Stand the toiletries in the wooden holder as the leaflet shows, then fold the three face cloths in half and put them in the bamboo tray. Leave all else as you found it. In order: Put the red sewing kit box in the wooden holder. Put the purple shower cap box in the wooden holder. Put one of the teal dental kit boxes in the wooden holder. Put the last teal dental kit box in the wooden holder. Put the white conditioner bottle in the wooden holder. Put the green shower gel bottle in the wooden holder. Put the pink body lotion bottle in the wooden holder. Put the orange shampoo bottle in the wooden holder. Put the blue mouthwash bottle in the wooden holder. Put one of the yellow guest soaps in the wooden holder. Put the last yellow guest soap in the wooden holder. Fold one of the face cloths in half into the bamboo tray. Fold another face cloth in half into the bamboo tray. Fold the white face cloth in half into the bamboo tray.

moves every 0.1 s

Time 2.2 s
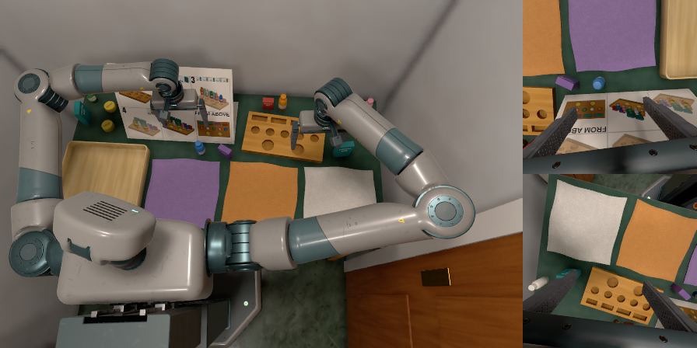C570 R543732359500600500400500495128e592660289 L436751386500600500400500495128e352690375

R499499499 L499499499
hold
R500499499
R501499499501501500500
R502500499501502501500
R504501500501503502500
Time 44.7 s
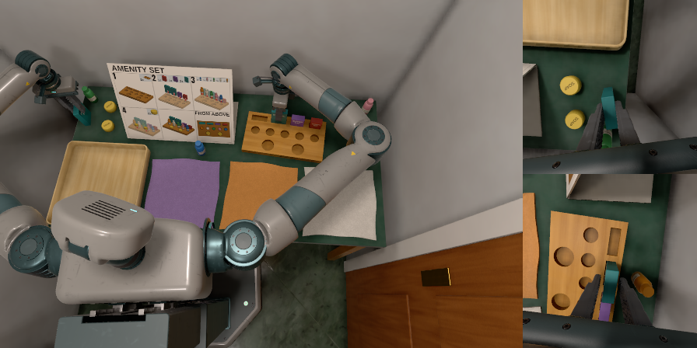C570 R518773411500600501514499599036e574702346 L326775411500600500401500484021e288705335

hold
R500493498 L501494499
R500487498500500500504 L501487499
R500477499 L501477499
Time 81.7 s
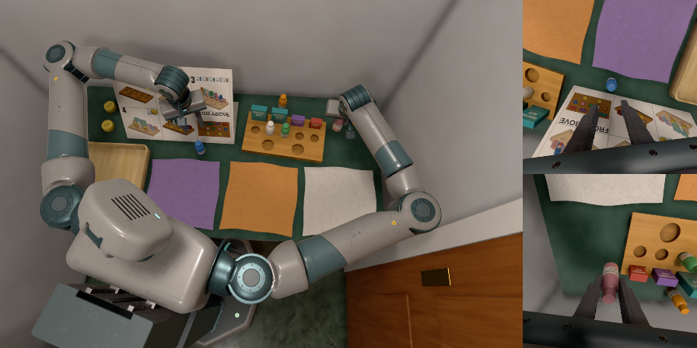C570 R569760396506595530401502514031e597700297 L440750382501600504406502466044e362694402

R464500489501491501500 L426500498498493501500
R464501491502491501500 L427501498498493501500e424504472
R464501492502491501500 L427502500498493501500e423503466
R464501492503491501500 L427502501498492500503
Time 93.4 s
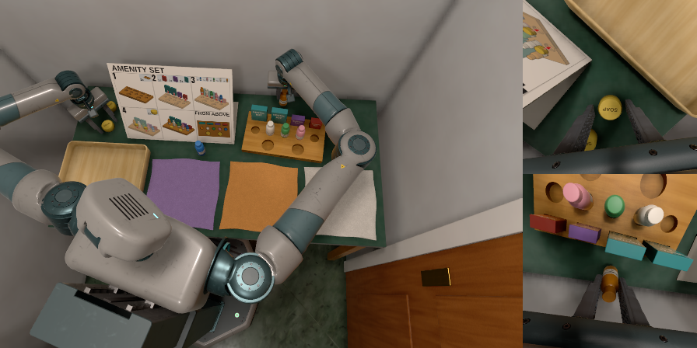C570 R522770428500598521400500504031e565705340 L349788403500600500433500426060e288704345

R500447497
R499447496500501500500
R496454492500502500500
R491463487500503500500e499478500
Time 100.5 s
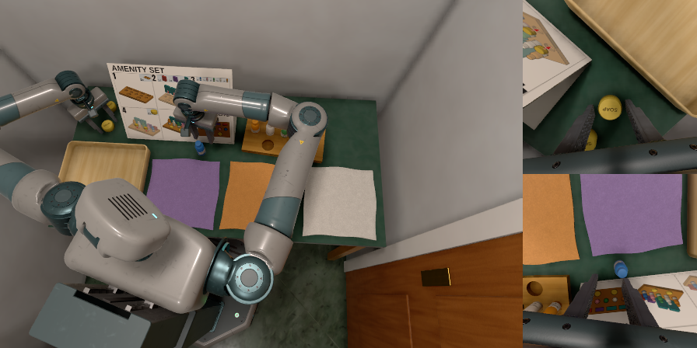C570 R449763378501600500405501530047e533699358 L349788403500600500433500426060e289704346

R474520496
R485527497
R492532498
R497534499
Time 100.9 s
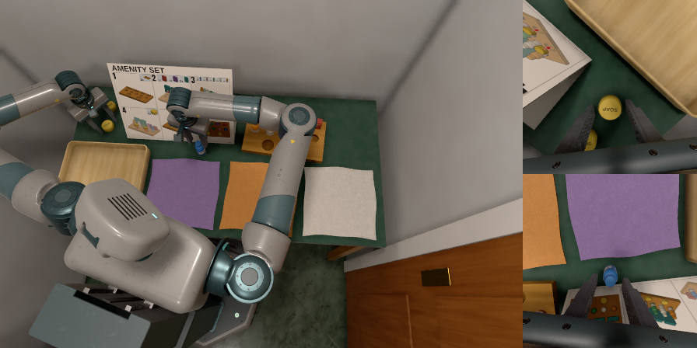C570 R444772377500600500405501530047e527704360 L349788403500600500433500426060e289704346

R499533499
R500527499
R501520499
R501511499
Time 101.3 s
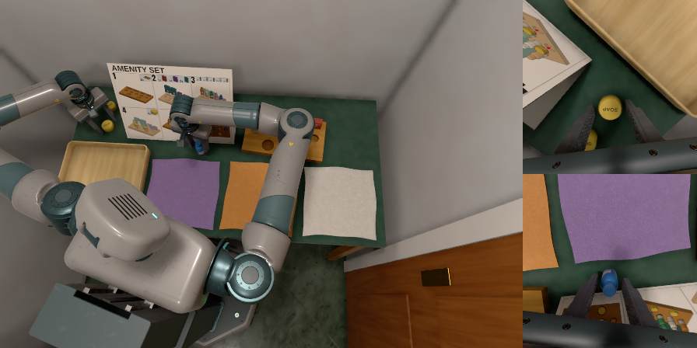C570 R443780377500600500405500530047e526710360 L349788403500600500433500426060e289704346

hold
hold
hold
hold
R501499499500500500497
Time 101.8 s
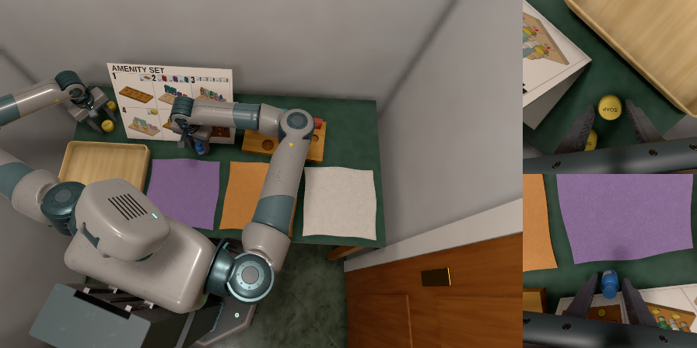C570 R443781377500600500405500530047e527711360 L349788403500600500433500426060e289704345

hold
R501499499500500500497
hold
R500499499501500500497
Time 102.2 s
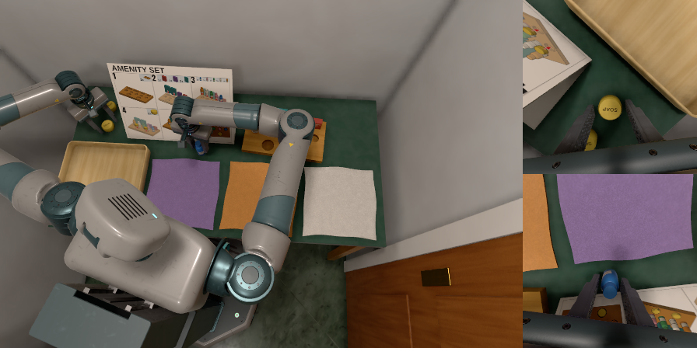C570 R443781377500600500405500530038e527711359 L349788403500600500433500426060e289704346

hold
R500499499500500500497
hold
R501499499500500500497
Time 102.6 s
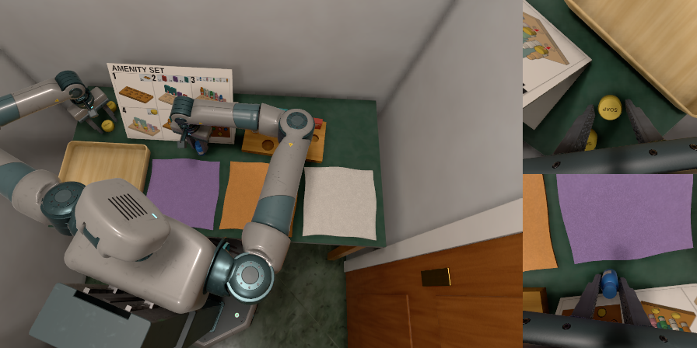C570 R443781377500600500405500530032e526711360 L349788403500600500433500426060e289704346

hold
R501499499500500500497
hold
R500499499500500500497
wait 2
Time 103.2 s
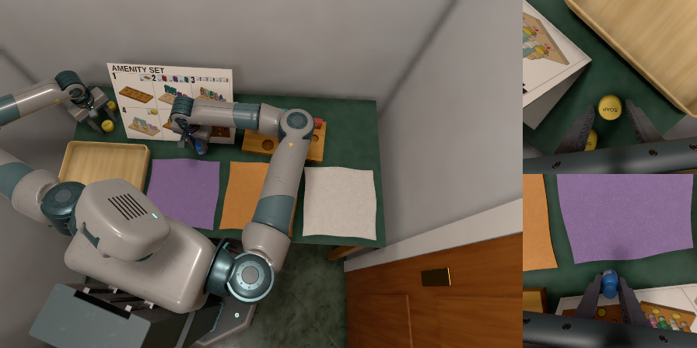C570 R443781377500600500405500530031e526711360 L349788403500600500433500426060e289704346

R501494497
R502487496
R504477495
R507470494500501501500
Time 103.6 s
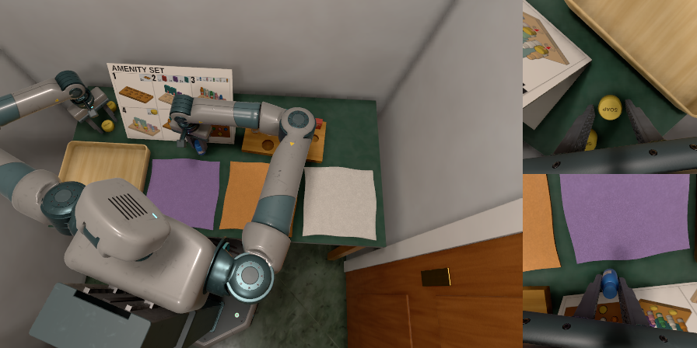C570 R444777377500600500405500530031e527709360 L349788403500600500433500426060e289704346

R512465493500503501500
R518465494500505500500
R526471494500508500500
R534479496500511500500
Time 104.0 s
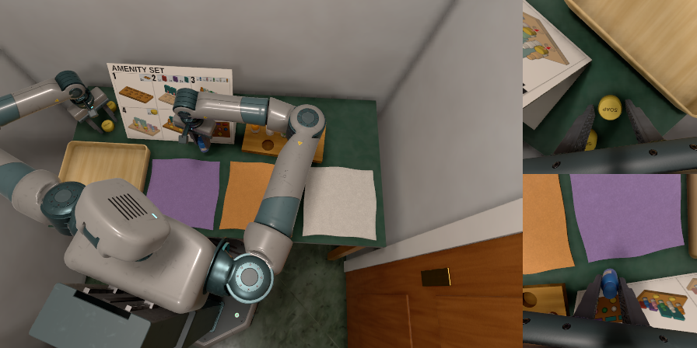C570 R450767375500600501406500535031e532702358 L349788403500600500433500426060e289704346

R543488496500515500500
R550494497500518500500
R556497498500521500500
R559498498500523500500
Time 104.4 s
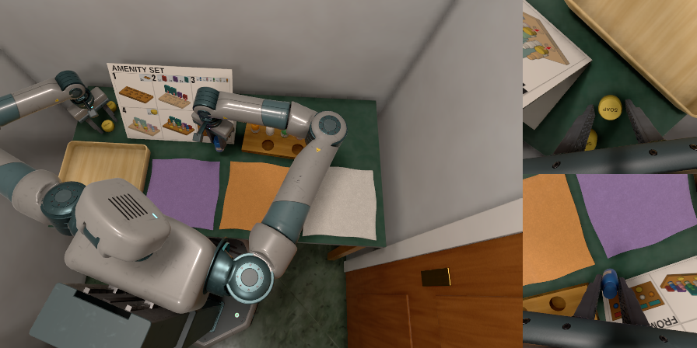C570 R465765375500600501415499553031e546701353 L349788403500600500433500426060e289704345

R561499498499524500500e550497470
R562499497499524500500
R563499498499524500500
R563499498500524500500
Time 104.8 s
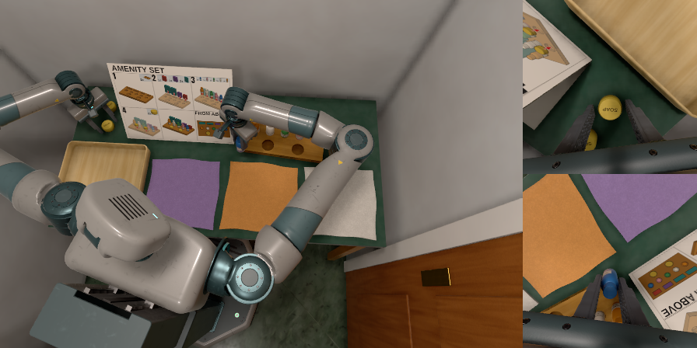C570 R485765375499600500433499574031e562700342 L349788403500600500433500426060e288704345

R563499498500524499500
R562500497500524499500
R562499498500524499500
R562499498500524500500
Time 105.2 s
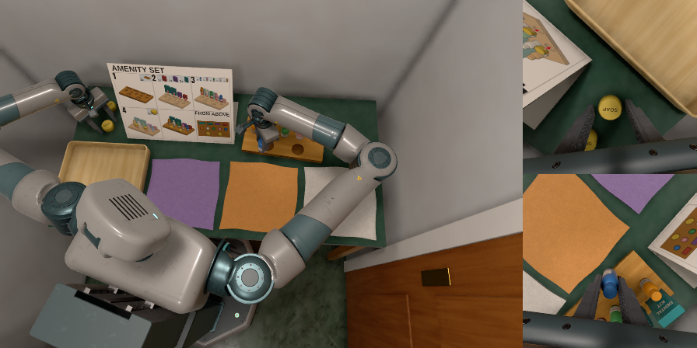C570 R505765375500600500454500589031e575701330 L349788403500600500433500426060e288704345

R563499498500524500500
R563500497500524500500
R563500497500523500500
R562500498500523500500e524497463
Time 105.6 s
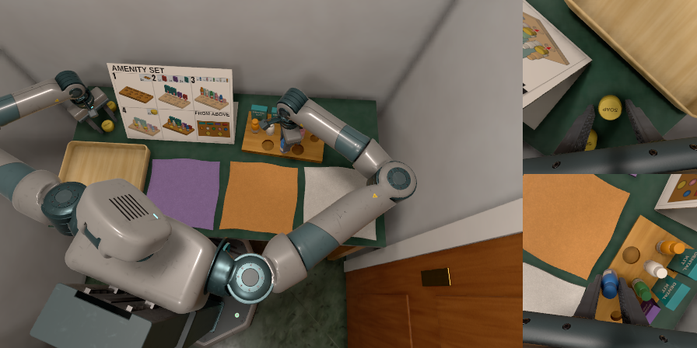C570 R525765374499600500479500598031e586701317 L349788403500600500433500426060e288704345

R559499499500522500500
R556500501500521499500
R550501507500518499500
R544503514500515499500
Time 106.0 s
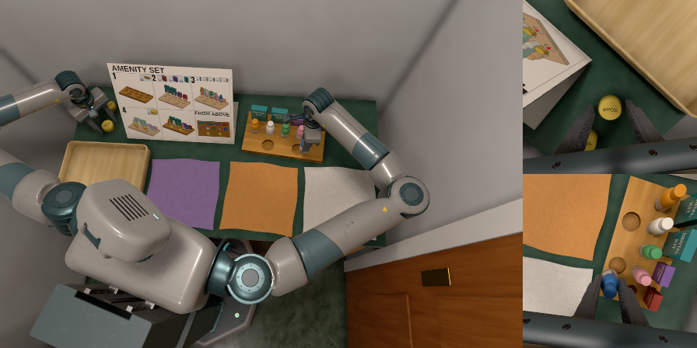C570 R542765376499600500501500600031e592701307 L349788403500600500433500426060e288704345

R535505523500511500500
R527507530
R520509534
R514510533
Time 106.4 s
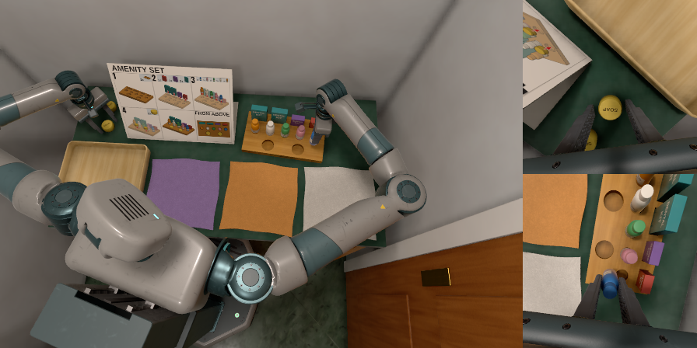C570 R551768385499600500509501600031e591702309 L349788403500600500433500426060e288704345

R510513526
R506516518501500499500
R504516509
R501515504
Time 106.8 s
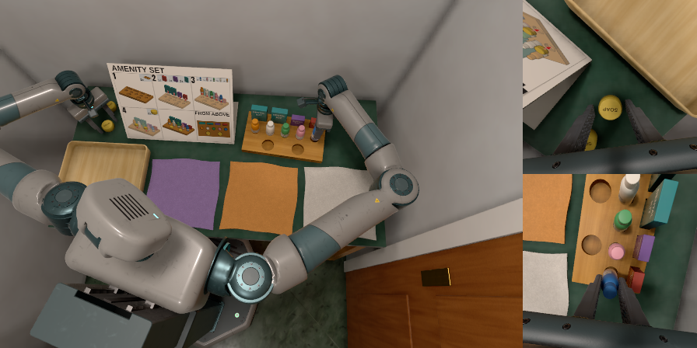C570 R553773391499600500509500600031e588704313 L349788403500600500433500426060e288704345

hold
R500505499
hold
hold
hold
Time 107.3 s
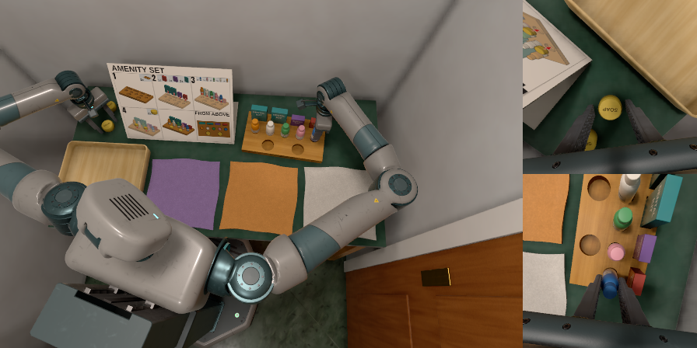C570 R553775392500600500509500600031e588706314 L349788403500600500433500426060e288704345

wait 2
R500500500
R500502500
R500504500
R500506499
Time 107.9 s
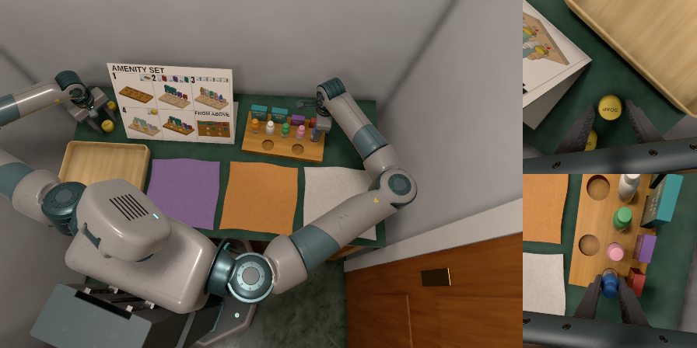C570 R552776392500600500509500600031e588706314 L349788403500600500433500426060e288704345

R500506499
R500506498
R500506499
R501506498
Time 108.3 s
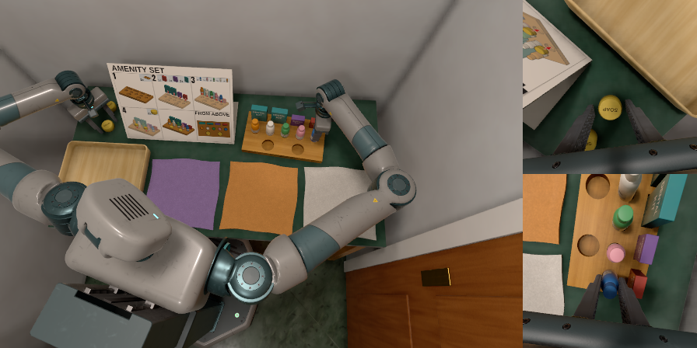C570 R552778392500600500509500600031e588707314 L349788403500600500433500426060e288704345

R501506499
hold
R500502499
R500499499
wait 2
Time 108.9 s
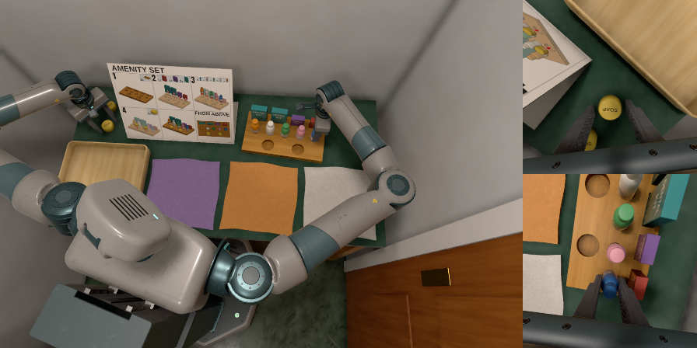C570 R552779392500600500509500600031e588708314 L349788403500600500433500426060e288704345

hold
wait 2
R501499499500500500513 L500499499500500500497
hold
L500499499500500500497
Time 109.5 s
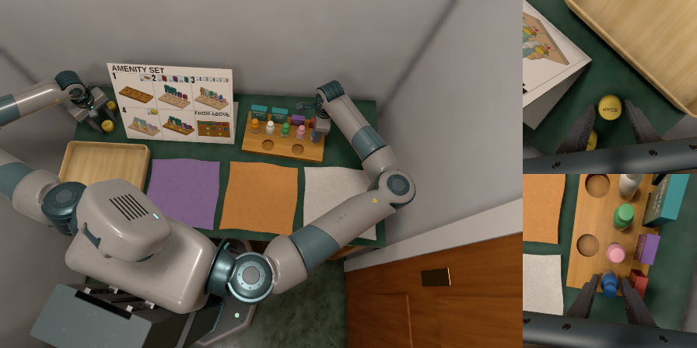C570 R553779392500600500509500600044e588708314 L349788403500600500433500426057e288704345

hold
L501499499500500500497
hold
L501498499500500500497
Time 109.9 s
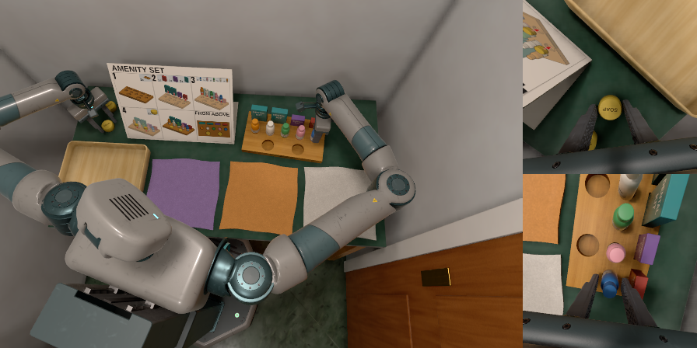C570 R553779392500600500509500600044e588708314 L349788403500600500433500426051e288704345

hold
L500498499500500500497
L500499499
L500499499501500500497
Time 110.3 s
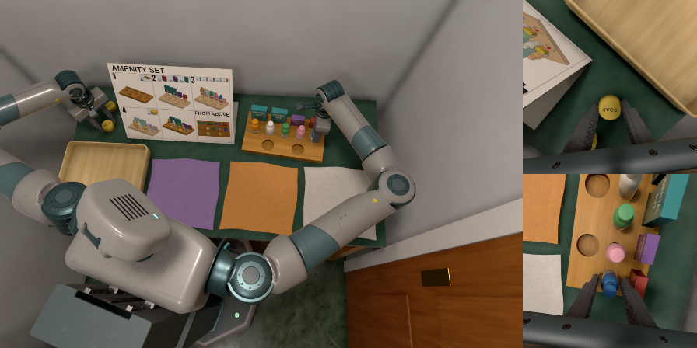C570 R553779392500600500509500600044e588708314 L349788403500600500433500426045e288704345

hold
hold
L500499499500500500500
hold
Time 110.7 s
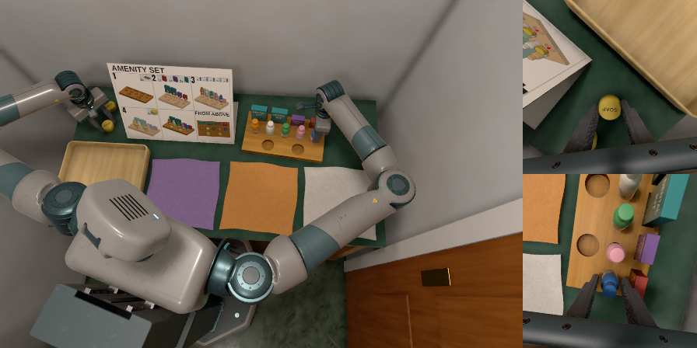C570 R553779392500600500509500600044e588708314 L349788403500600500433500426044e288703345

hold
R500494498 L500494498
R499487498 L499487497
R499476498 L498476496500500501500
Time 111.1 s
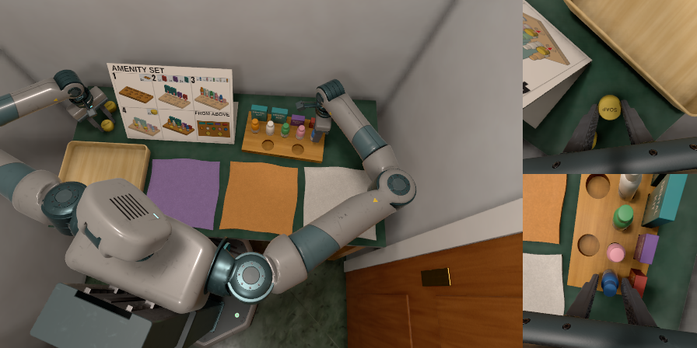C570 R552777392500600500509500600044e588707314 L349786403500600500433500426044e288703345

R500468498 L497467494
R501461499 L498460492
R504458500 L500458489500501500500
R509460501 L506461483500503500500
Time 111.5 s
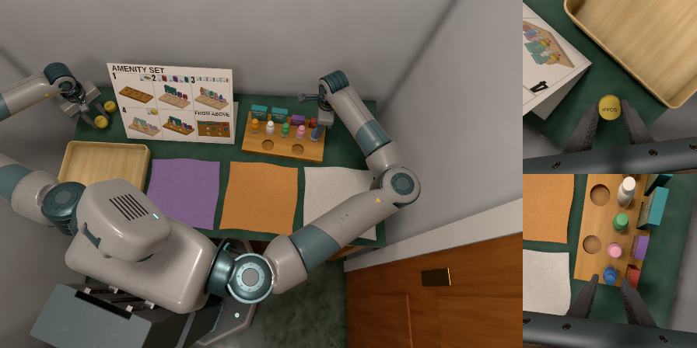C570 R553765392500600500509500600044e588702314 L348774400500600500432500427044e287701342

R517465502 L513468476500504500500
R528474505 L522476468500506500500
R538480507 L531483461499508500500
R550486509 L541489457499510500500
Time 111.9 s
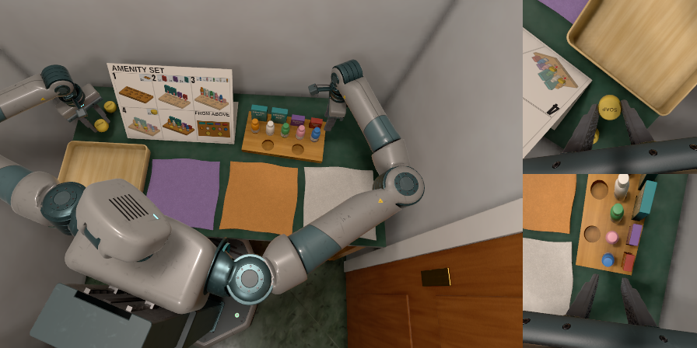C570 R562757394499600500509500600044e588698313 L355767391500600500427500431044e286700341

R558488511 L550492456499512500500
R561490512501500499500 L557495461499512500500
R559491512 L563497468500512500500e532511554
R552492510 L567500478500511500500e543511565
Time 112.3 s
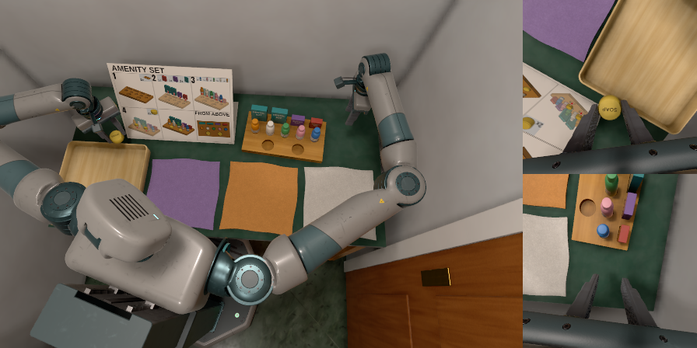C570 R580754398499600500509500600044e588696313 L373765379499600500419500441044e291702351

R544493508 L569501485499511499500
R533495505 L570502490499511499500
R524496503 L571502492499511499500
R514497501 L571502493500511500500
